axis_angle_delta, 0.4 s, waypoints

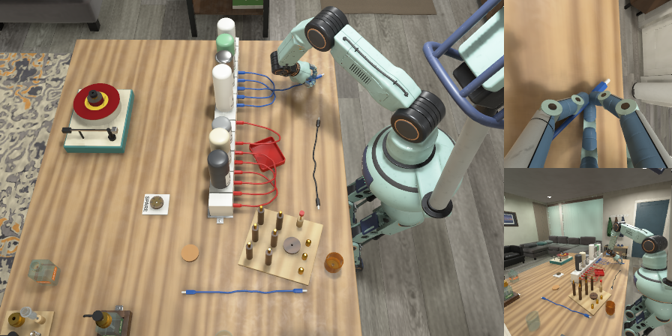R 224 -462 17, -56 -36 -74, -78 54 33, 3, tips 0 -7 148, 8 5 147, -10 9 148. Base. Camera 462 810 1469, 1 -50 -87, -100 0 0

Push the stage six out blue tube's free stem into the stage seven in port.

position: -0.2 0.0 1.1; rotation: 0.86 0.46 -0.22 0.2; gripper: 0.0; thumb: 0.0 -0.1 -0.1; index: -0.6 -0.3 -0.1; middle: 0.0 -0.3 -0.1
base: 0.0 0.0 0.0
